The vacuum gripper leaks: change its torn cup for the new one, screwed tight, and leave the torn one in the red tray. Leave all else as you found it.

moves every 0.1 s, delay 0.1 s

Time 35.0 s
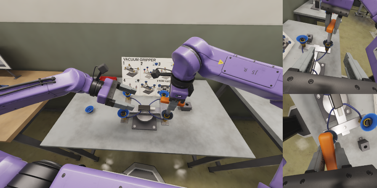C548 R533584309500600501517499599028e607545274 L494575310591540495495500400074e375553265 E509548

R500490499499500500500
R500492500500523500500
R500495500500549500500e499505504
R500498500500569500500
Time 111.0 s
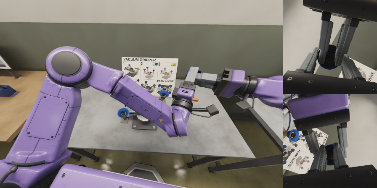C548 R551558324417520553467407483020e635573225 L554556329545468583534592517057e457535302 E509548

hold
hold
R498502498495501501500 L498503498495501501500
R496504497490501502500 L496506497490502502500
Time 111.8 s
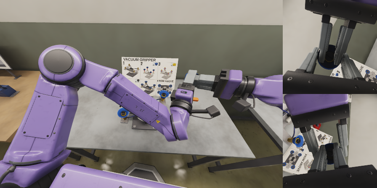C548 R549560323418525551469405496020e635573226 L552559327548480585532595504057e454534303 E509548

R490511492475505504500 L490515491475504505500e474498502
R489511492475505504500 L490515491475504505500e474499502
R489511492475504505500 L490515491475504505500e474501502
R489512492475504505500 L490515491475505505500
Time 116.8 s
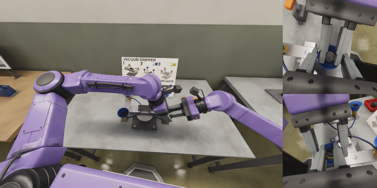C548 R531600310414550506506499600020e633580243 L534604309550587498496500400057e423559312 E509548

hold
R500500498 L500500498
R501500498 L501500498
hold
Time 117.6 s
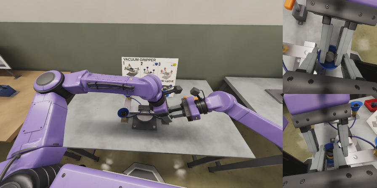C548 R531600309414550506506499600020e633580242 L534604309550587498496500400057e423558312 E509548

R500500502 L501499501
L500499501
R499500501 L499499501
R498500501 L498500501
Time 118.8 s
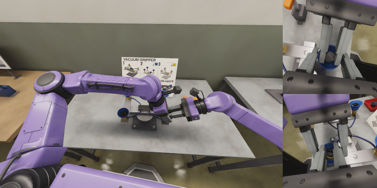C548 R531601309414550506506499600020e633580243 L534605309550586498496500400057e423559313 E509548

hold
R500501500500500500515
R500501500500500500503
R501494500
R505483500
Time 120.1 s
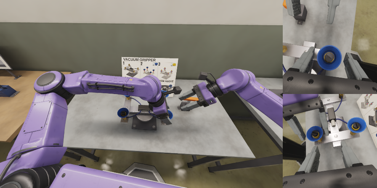C548 R553596322435576504507501600055e630573250 L534605309550587498496500400074e422559313 E509548

R564521556496503455500 L484473500500499499500e483495494
R563524555497504456500 L478465500499498498500e476491490
R553527546497503462500 L470461502497493492500e461497484
R537532532499502473500 L462460504494485484500e442504474
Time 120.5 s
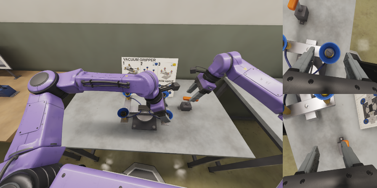C548 R572602340476597501511502599055e622564265 L530599309551586498496500400074e418557311 E509548

R520530517 L456460505490478476500e426516463
R509521507 L451460505486474470500
R503511502 L449460505483473468500
L448461505482474466500
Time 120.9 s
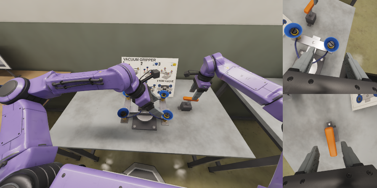C548 R582611348499600499513501599055e617562271 L518586310568574503514490402074e399560301 E509548

R500502500500500499500 L452465505482478469500
L460471505484482473500
L472479504488488480500
R501500500 L484488503
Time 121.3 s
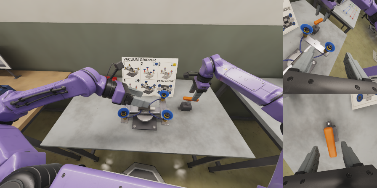C548 R582612348500600500513500599055e617562272 L503575312587548511531465412074e378568280 E509548

hold
L498498501
hold
hold
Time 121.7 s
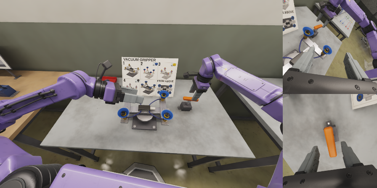C548 R582612348500600500513500599055e617562272 L499572313591540514532456416074e374570273 E509548

hold
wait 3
R501511502
R501521504500501500500
R501531504
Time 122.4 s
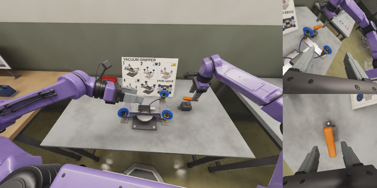C548 R582613348500600500513500599055e617563272 L499572313591540514532456416074e374570273 E509548

R501534503
R501534502
R500531501
R500522500
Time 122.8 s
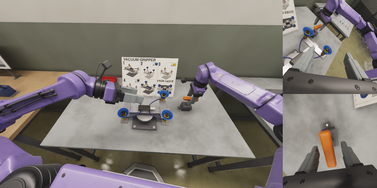C548 R582624349500600500514500599055e617567273 L499572313591540514532456416074e374570272 E509548

hold
hold
R500501500500500500460
R500500500500500500460
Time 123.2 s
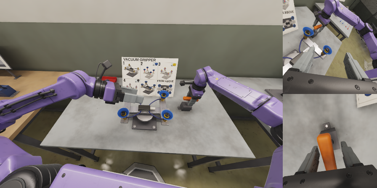C548 R582628349500600500514500599055e617569273 L499572313591540514532456416074e374570272 E509548

R500500500500500500460
R500500500500500500472
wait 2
R500485500
R500470500
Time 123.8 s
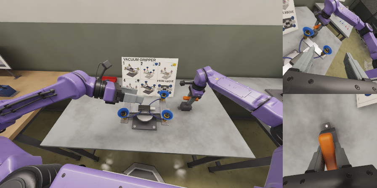C548 R582628349500600500514500599028e617569273 L499572313591540514532456416074e374570273 E509548

R498452498501497500500
R495442495500494500500e498478498
R488433490500487500500e497472496
R483428486500481500500
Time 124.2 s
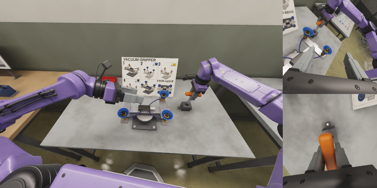C548 R582614349500600500510500599028e617564272 L499572313591540514532456416074e374570273 E509548

R478425483500477500500
R476424481500474500500
R472426478499472499500
R468430474499470499500
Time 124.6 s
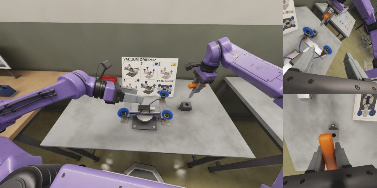C548 R576594344500600501490499599028e615553271 L499572313591540514532456416074e374570273 E509548

R459441467499468499500
R451455460500466500500
R443472454500465500500
R439487451500465500500e494492501
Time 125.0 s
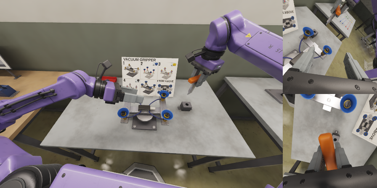C548 R563573334501600501454499589028e611542269 L499572313591540514532456416074e374570273 E509548

R437497449499466500500
R437503449499466500500
R441509453499469500500
R448514458499473500500
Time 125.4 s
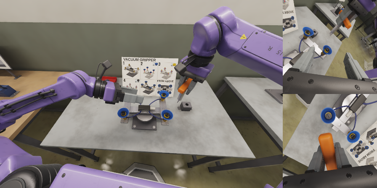C548 R544572318501600501425500566028e609540269 L499572313591540514532456416074e374570273 E509548

R464520470499481500500
R480524483
R492520493
L501500500
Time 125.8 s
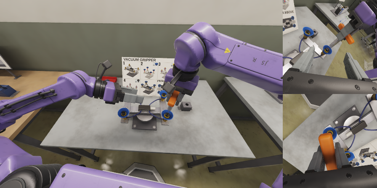C548 R533578309501600501413501550028e606541273 L499572313591540514532456416074e374570273 E509548

hold
hold
hold
R500500499
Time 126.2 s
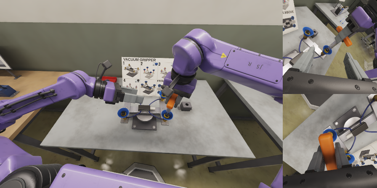C548 R532580309501600501413500549028e606542274 L499572313591540514532456416074e374570273 E509548

hold
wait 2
R501501500
R502503500501501500500
R502506500
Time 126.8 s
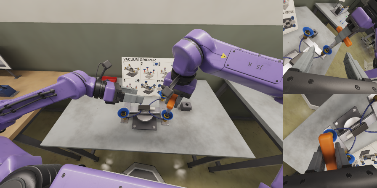C548 R532580309501600501413500549028e606542274 L499572313591540514532456416074e374570273 E509548

R501507500
R500509500500500500500
R500509500
R500507499
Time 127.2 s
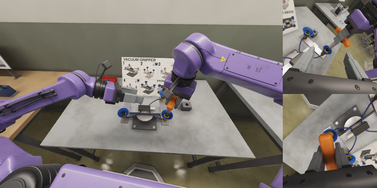C548 R533582309501600501413500550028e607544274 L499572313591540514532456416074e374570273 E509548

R500504499
hold
hold
R500501500499523500500
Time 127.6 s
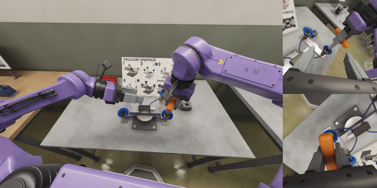C548 R533584309501600501413500550028e607544274 L499572313591540514532456416074e374570273 E509548

R500501500499546500500e500508505
R500501500500566501500
R500501500500574501500
R500501500500576501500
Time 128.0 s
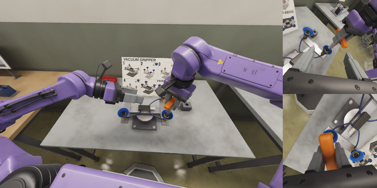C548 R533584309501600501436500577028e607546275 L499572313591540514532456416074e374570273 E509548

R500501500500577501500
R500501500500577500500
R500501500500577500500e500513506
R500501500500577500500
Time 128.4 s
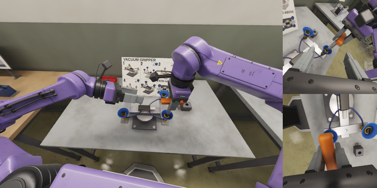C548 R533584309501600500513500599028e607548276 L499572313591540514532456416074e374570273 E509548

R500501500500577500500
R500501500500578501500
R500501500500578500500
R500501500500577500500
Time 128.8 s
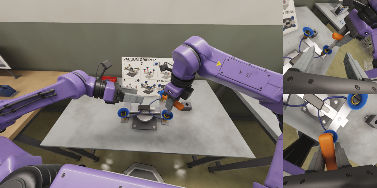C548 R533584309500600499582500558028e607552278 L499572313591540514532456416074e374570273 E509548

R500501500500577500500e499517507
R500501500500577500500
R501501500500577501500
R501501500499577501500
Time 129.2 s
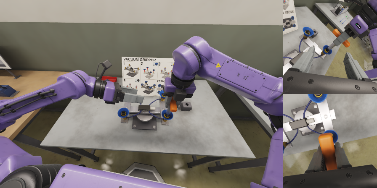C548 R533584309500600500598500479028e607556280 L499572313591540514532456416074e374570273 E509548

R501501500499577501500
R500501500499577500500e498512505
R500501500499574500500e498506503
R500498499500555500500
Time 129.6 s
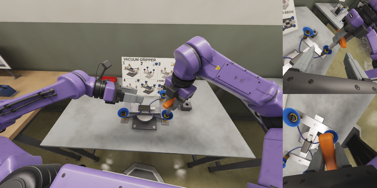C548 R533584309499600500559501419028e606561282 L499572313591540514532456416074e374570273 E509548

R500495499e501494498
R500492499
R500490499499500500500
R500492499499476500500
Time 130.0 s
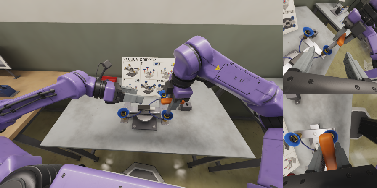C548 R533583309499600501505501400028e606560282 L499572313591540514532456416074e374570272 E509548

R500495500500451500500
R500498501500431500500
R500499500500422500500
R500499500500418500500
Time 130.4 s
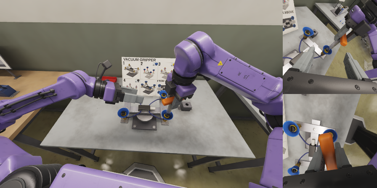C548 R533581309499600500542500409028e606557280 L499572313591540514532456416074e374570273 E509548

R500499499500417500500
R500499500500417500500
R500500500500417500500e501488494
R501500500500417500500
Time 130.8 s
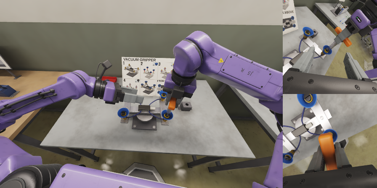C548 R533581309500600499597500475028e607551278 L499572313591540514532456416074e374570273 E509548

R501500500500416500500
R501499500500416500500
R500499500500417500500
R500499499500417500500e500491495
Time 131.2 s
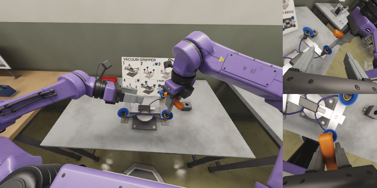C548 R533581309501600499580500560028e607547276 L499572313591540514532456416074e374570273 E509548

R500500499500421500500
R500500500500441500500
hold
R500499500
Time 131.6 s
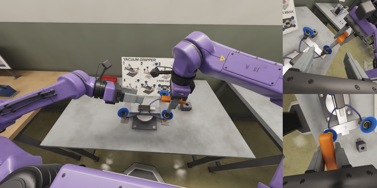C548 R533581309501600500508500600028e607545275 L499572313591540514532456416074e374570273 E509548

hold
R500499500500498500500
hold
hold
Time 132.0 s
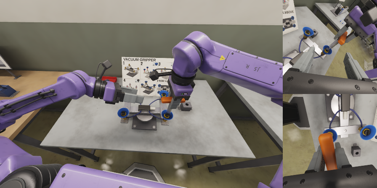C548 R533581309501600500496500600028e607544274 L499572313591540514532456416074e374570273 E509548

hold
R499502500
R499504499499501500500
R499508499
R500509500499505500500
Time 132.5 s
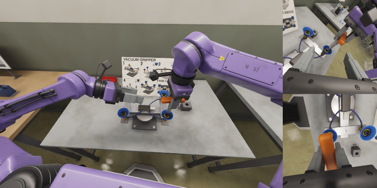C548 R533582309501600500495500600028e606544275 L499572313591540514532456416074e374570273 E509548

R500508500500525500500
R500505500499549500500
R500501499500569500500
R500501499500579500500e501514506
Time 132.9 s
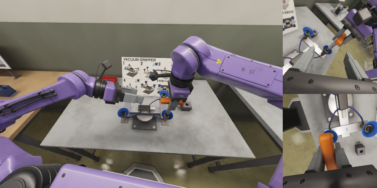C548 R533584309501600499515501599028e607546275 L499572313591540514532456416074e374570273 E509548

R499501499500583500500
R500501500499584501500
R499501500499584501500
R500501500499584501500
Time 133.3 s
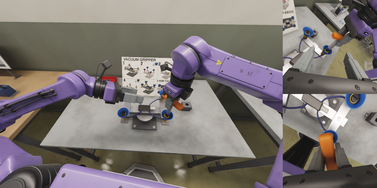C548 R533584309500600499585500553028e607550277 L499572313591540514532456416074e374570273 E509548

R499501499500584501500
R499501499500584500500
R499501500500583500500e499518508
R499501500499583501500
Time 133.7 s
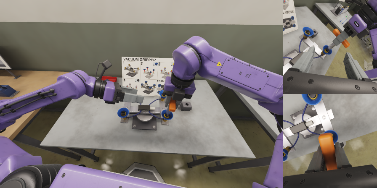C548 R533584309499600500594501466028e607553278 L499572313591540514532456416074e374570273 E509548

R499501500500583501500
R500501500500580501500
R500498500500559501500
R500495500500535501500
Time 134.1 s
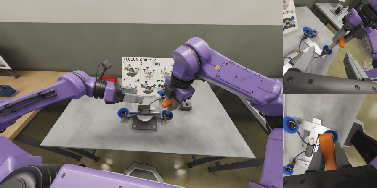C548 R533584309499600501543501410028e606559281 L499572313591540514532456416074e374570273 E509548

R499492500
R499490500500500500500
R499492500500476500500
R500495499500451500500
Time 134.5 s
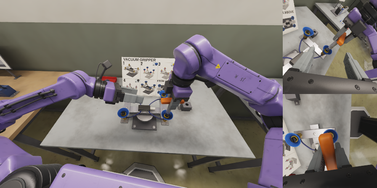C548 R532582309499600501504501400028e606559281 L499572313591540514532456416074e374570272 E509548

R501498500500431500500
R501499500500422500500
R500499500500418500500
R500499500500417501500
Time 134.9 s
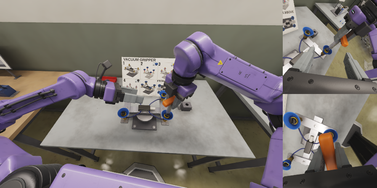C548 R533581309499600500551501414028e606555280 L499572313591540514532456416074e374570273 E509548

R500499500500417501500
R500500500500417501500e501490495
R500500499501417500500
R500500499501417500500
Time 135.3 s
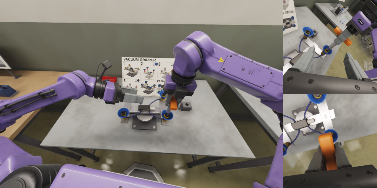C548 R533581309499600499599501485028e607550277 L499572313591540514532456416074e374570273 E509548

R500499499500416500500
R500499500500416500500
R500499500500416500500
R500499500500421500500e499492496
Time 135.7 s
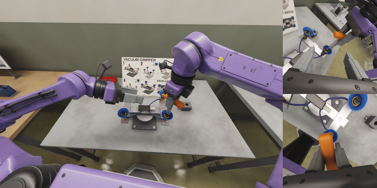C548 R532582309500600499565501576028e606547276 L499572313591540514532456416074e374570273 E509548

R501500500500442500500
R500499500500466500500
R500500500
hold
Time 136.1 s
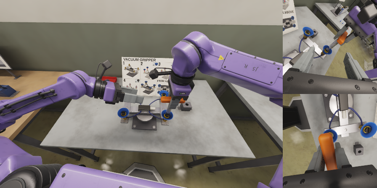C548 R533581309501600499501501600028e606544275 L499572313591540514532456416074e374570273 E509548

hold
hold
R501501499499500500500
R501504499
R501507499
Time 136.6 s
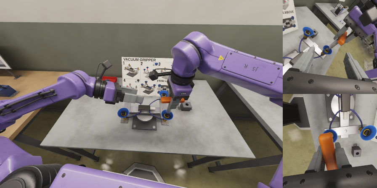C548 R532581309501600499497501600028e606544275 L499572313591540514532456416074e374570273 E509548

R500509500499504500500
R500507500499525500500
R500506500499549500500
R500506500499569500500
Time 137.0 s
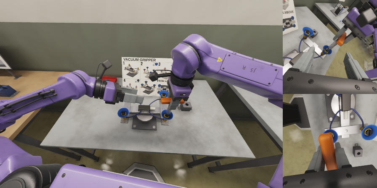C548 R533583309501600499502501600028e606545275 L499572313591540514532456416074e374570273 E509548

R500506500499579500500
R500506500499583500500e503517506
R500506500500584500500e502518507
R500506500500584500500
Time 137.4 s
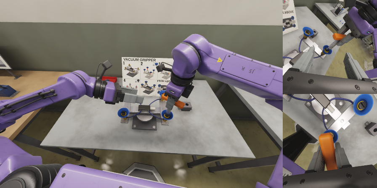C548 R533583309500600498571501571028e607548276 L499572313591540514532456416074e374570273 E509548

R500506500499584500500
R500506500499585501500
R500506500499585500500
R500506500499585500500
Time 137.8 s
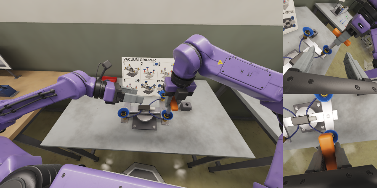C548 R533583309499600500599501489028e607552278 L499572313591540514532456416074e374570273 E509548

R500506500499584500500e499520508
R500506500499584500500
R500506500499580501500
R500503500499560501500
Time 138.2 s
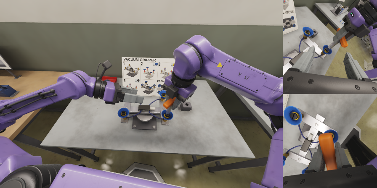C548 R533583310499600501553502415028e607556280 L499572313591540514532456416074e374570273 E509548

R500500500
R499497500
R499494500499501500500
R499494500500477500500
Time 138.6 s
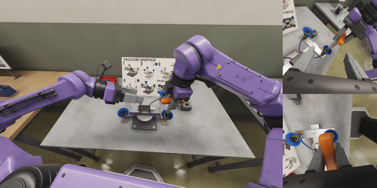C548 R533583309499600502506502400028e606559281 L499572313591540514532456416074e374570273 E509548

R500495499500452500500
R500498499500431500500
R500499500500422501500
R500499500500418501500
